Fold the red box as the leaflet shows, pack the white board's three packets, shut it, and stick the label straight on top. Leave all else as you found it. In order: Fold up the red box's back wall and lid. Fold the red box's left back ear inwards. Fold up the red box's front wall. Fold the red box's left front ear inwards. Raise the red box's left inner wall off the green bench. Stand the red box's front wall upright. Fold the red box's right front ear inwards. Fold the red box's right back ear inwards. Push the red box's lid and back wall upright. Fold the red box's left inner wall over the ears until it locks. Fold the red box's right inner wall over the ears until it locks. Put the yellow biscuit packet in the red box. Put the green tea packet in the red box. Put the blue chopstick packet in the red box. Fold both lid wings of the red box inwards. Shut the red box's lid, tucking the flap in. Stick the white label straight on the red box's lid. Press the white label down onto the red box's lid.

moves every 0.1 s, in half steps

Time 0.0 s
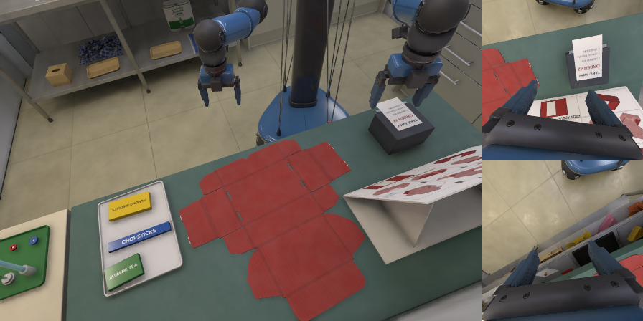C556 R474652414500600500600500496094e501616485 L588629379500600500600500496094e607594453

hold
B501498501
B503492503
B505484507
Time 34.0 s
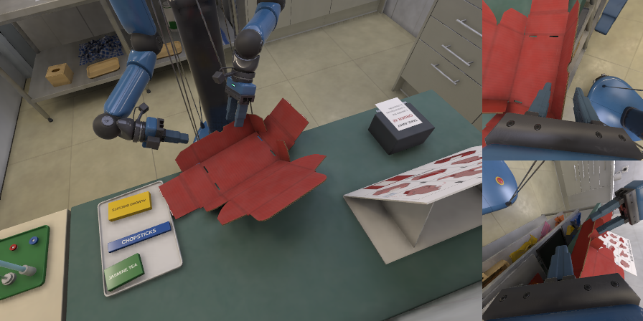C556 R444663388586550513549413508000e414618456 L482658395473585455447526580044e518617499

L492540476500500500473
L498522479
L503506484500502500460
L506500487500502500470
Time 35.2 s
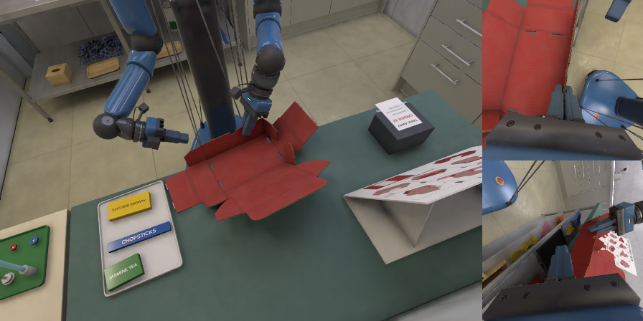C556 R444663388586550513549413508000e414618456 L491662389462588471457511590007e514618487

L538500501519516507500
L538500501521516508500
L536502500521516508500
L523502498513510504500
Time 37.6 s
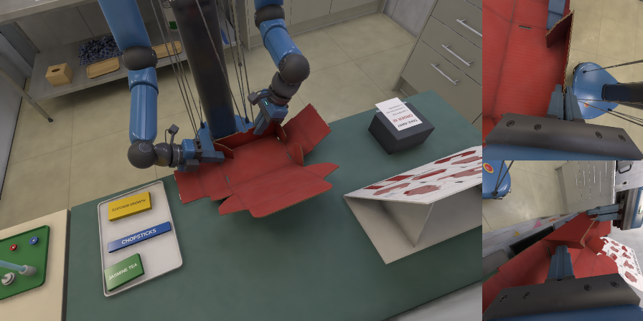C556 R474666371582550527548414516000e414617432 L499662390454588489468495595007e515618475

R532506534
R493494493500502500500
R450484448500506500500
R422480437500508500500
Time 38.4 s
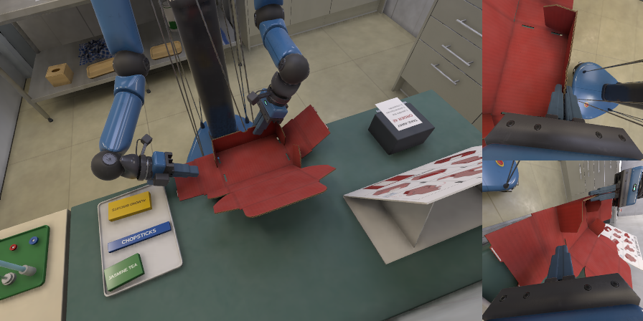C556 R455661352581556520554417513000e411615421 L499662390454588489468495595007e515618475

R510514421498508514500
R522524421496508513500
R524524421496508513500
R526522425498508512500
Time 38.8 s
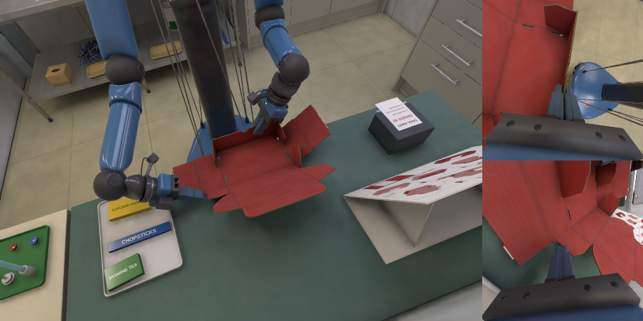C556 R460666335576563514562423511000e413608406 L499662390454588489468495595007e515618475

R528520436498508512500
R529518463
R530512489497502504500
R520504502
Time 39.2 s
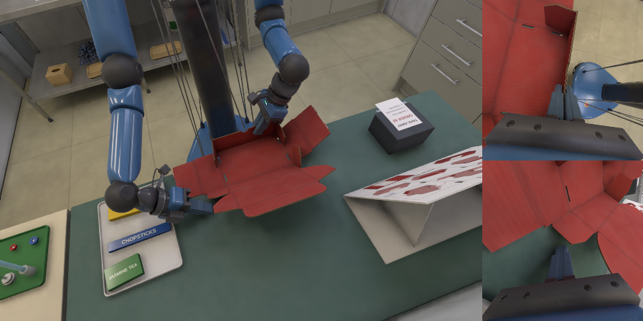C556 R466669328573567512566426511000e416603397 L499662390454588489468495595007e515618475

hold
hold
hold
hold
R500500500
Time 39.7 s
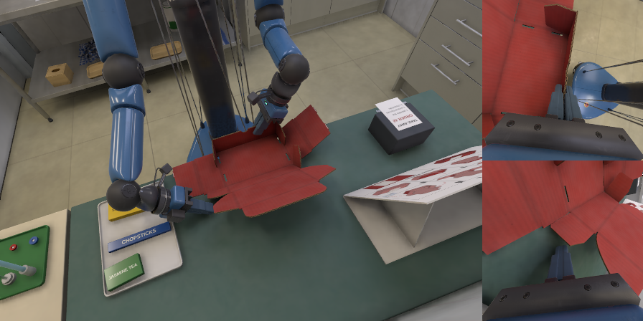C556 R467669329573567511566426511000e417603397 L499662390454588489468495595007e515618475

R504496513500498498500
R509486538501494494500
R509476554502490490500
R503468553502488486500
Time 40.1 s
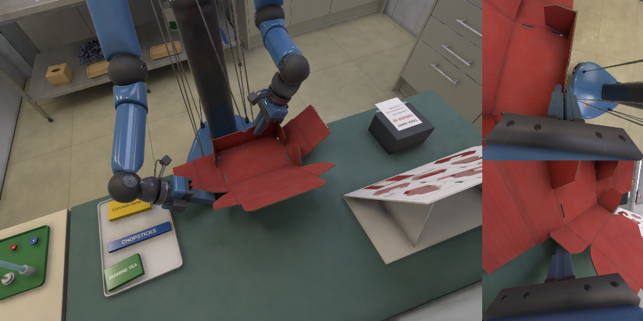C556 R468665337576563516562423513000e416607403 L499662390454588489468495595007e515618475

R505466550505486485500
R514468547505484483500
R526474545505486483500
R537484541504490487500
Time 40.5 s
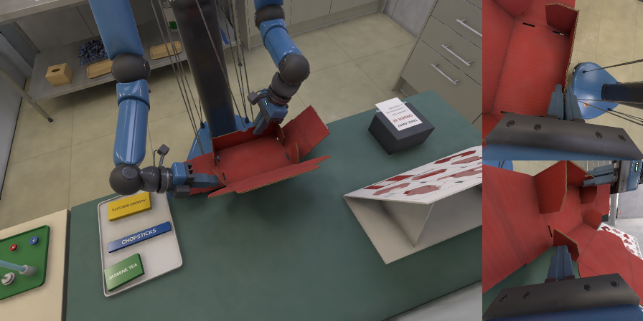C556 R472659347581553525551415516000e416610409 L499662390453588489468495595007e515618475

R547496535504494491500
R550506525
R552514515
R550522505
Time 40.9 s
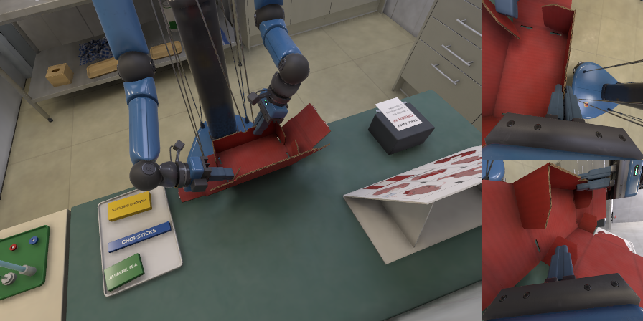C556 R483661352582551528548414516000e419611411 L499662390454588489468495594007e515618475

R516510501
R457480501
R414464491500500500510
R401470472500500500507
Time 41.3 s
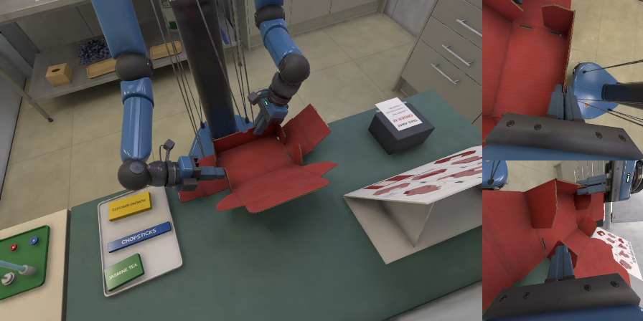C556 R473657350582550527548414516000e417611412 L499662390454588489468495595007e515618475

R420478461510506502510
R452484463527516507500
R479486470540522513512
R493488481546524516500
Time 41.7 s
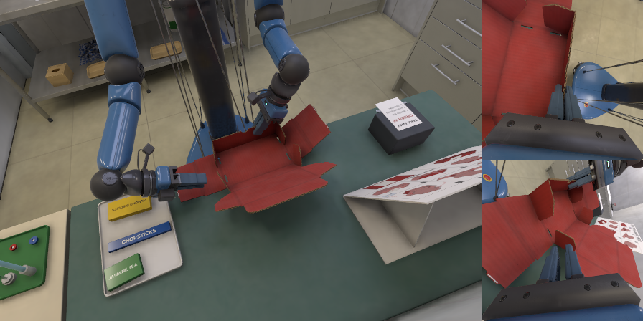C556 R463654343582550528554416491021e413608405 L499662390454588489468495595007e515618475

R500490488546526516519
R502490488546528514500
R504490489546528514509
R504490489546528514500
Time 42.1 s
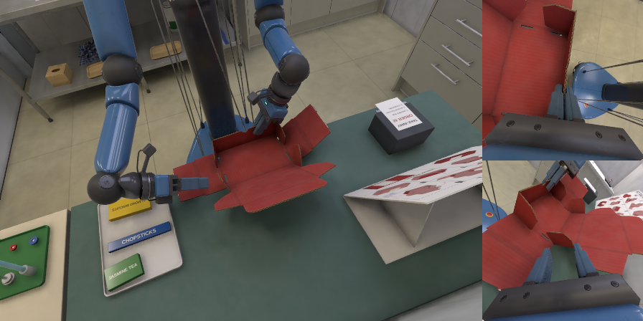C556 R464652340582549529557433452043e413606402 L499662390454588489468495595007e515618475

R506492489546526514509
R506492491546526514500
R506492491546528514508
R506492491544528514500
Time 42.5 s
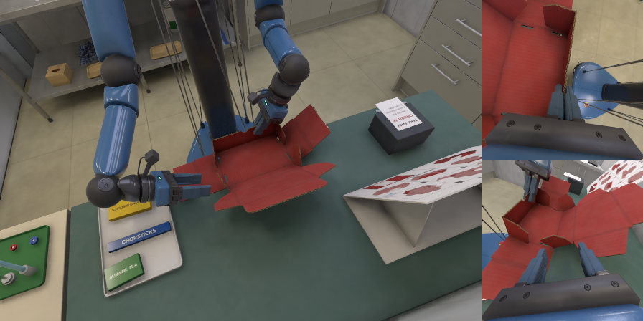C556 R465650338583548529549462422060e414605399 L499662390454588489468495595007e515618475

R506492489546526514508
R506492489546526514500
R506492491546528514509
R506492491546528516500
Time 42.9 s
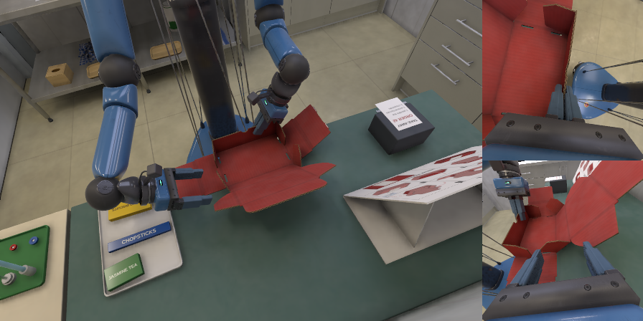C556 R466649336584547528533497406077e414603397 L499662390454588489468495595007e515618475

R506490489546526516508
R506490489546526514500
R504492491546528514509
R504492491546528514500
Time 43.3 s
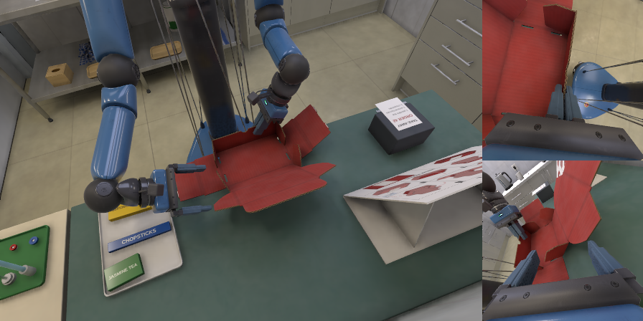C556 R467647333584547528512534407094e414602395 L499662390454588489468495595007e515618475

R503494492535520510500
R503498496517510505500
hold
hold
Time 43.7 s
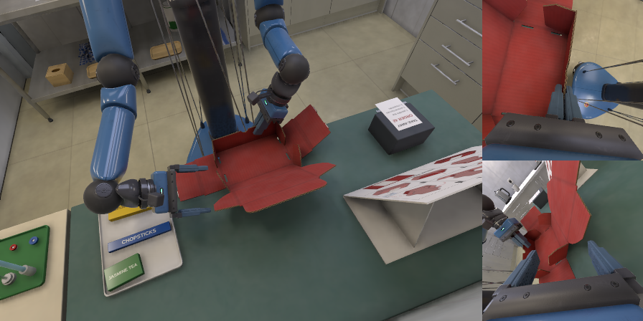C556 R468646333584546528504545411094e415601394 L499662390454588489468495595007e515618475

R536518517497500495500
R570534529495500491500
R574536529498502489500
R559528523498504489500
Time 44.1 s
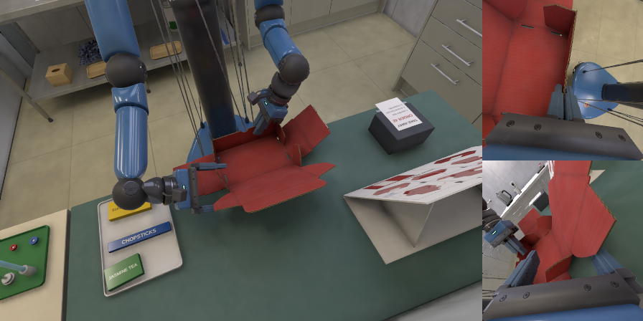C556 R481653338587542526506543410094e419603397 L499662390454588489468495595007e515618475

R542522526498502487500
R527512533497496483500
R502502543493492481500
R483494550489488480500
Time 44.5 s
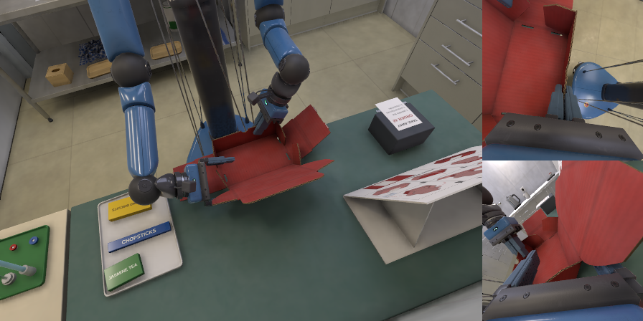C556 R485655346591531528515539409094e420605401 L499662390454588489468495595007e515618475

R475494548487486481500
R478498545487484483500
R480504543486482487500
R481508539488484490500
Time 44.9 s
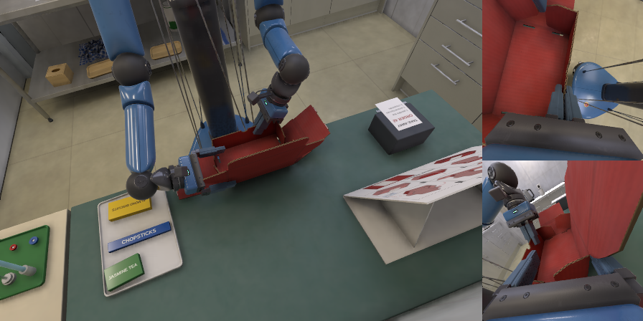C556 R480655355590525536530526408094e417609407 L499662390454588489468495595007e515618475

R488506524493490495500
hold
hold
hold
R498508500479502492500
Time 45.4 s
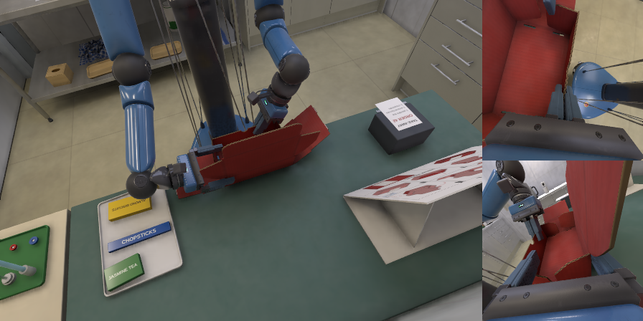C556 R479656357589524538532524408094e417609408 L499662390454588489468495595007e515618475

R494514497462504487497 L500500500500500500533
R494512501471504491500
L504494501
L524466504498502498500
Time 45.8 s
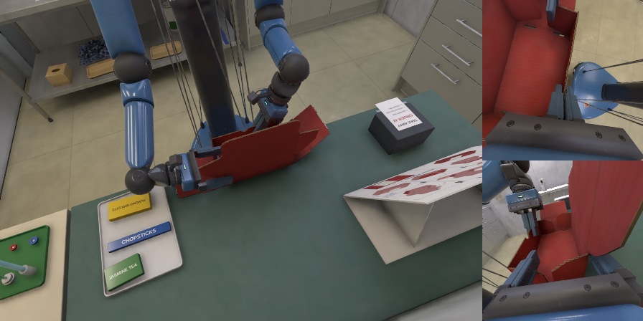C556 R478656357592524531531505405094e416611411 L499661390454588489469495595007e515618475

R498508502498498500500 L550436505492508497530
L564442503483522493500
R500508500 L569464500473534489500
L567478498470538488500
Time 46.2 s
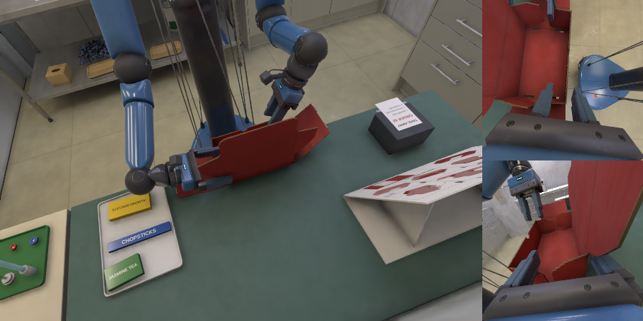C556 R478657357592524532532506405091e416611411 L512650391456589484483509598037e516618474

L565484497468538488496
L564484495468538488500
L564484495468538486500
L564486495468540486500
